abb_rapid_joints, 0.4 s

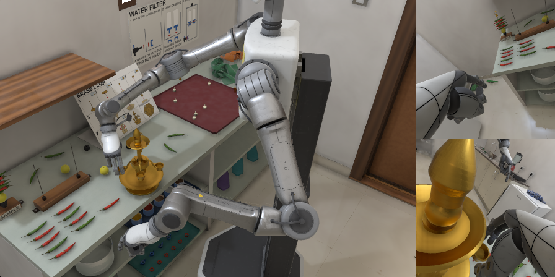R joints 65 7 -72 54 105 -61 -64, 587 141 146, -11 1 -99, -35 93 5, 46, tips 13 19 134, 26 82 135, 6 82 135, -11 43 71. L joints -31 39 20 126 39 -63 12, 344 563 203, 0 0 -100, -99 -17 0, 0, tips 27 -85 102, 31 -119 131, 6 -43 70, -11 -41 64. Torso joints 915. Base. Camera 26 1246 1189, 14 -79 -60, -98 -20 2
T_ROB_R: MoveAbsJ [65.2,6.9,-71.8,54.4,104.9,-60.6,-64.3], vmax, fine, tool0;
T_ROB_R: g_MoveTo 46.4;
T_ROB_R: Set_thumb [13.4,19.4,134.1];
T_ROB_R: Set_index [26.0,82.1,135.3];
T_ROB_R: Set_middle [6.4,81.8,135.0];
T_ROB_R: Set_ring [-10.6,43.2,71.4];
T_ROB_L: MoveAbsJ [-31.2,38.8,19.5,126.3,38.5,-62.9,12.0], vmax, fine, tool0;
T_ROB_L: g_MoveTo 0.0;
T_ROB_L: Set_thumb [27.2,-85.2,101.9];
T_ROB_L: Set_index [31.4,-118.5,131.4];
T_ROB_L: Set_middle [5.6,-43.3,70.1];
T_ROB_L: Set_ring [-10.6,-40.7,63.8];
Set_torso [915.1];
Set_base [0.0,0.0,0.0];

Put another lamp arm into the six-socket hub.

T_ROB_R: MoveAbsJ [68.1,13.1,-73.7,63.9,104.2,-54.6,-51.1], vmax, fine, tool0;
T_ROB_R: g_MoveTo 46.7;
T_ROB_R: Set_thumb [13.8,19.4,134.2];
T_ROB_R: Set_index [26.1,81.9,135.2];
T_ROB_R: Set_ring [-10.6,43.0,70.7];
T_ROB_L: MoveAbsJ [-31.2,38.7,19.5,126.6,38.2,-63.1,12.2], vmax, fine, tool0;
T_ROB_L: Set_thumb [26.9,-84.7,102.7];
T_ROB_L: Set_index [31.2,-117.9,131.4];
T_ROB_L: Set_middle [6.3,-43.0,68.8];
T_ROB_L: Set_ring [-10.6,-40.6,64.5];
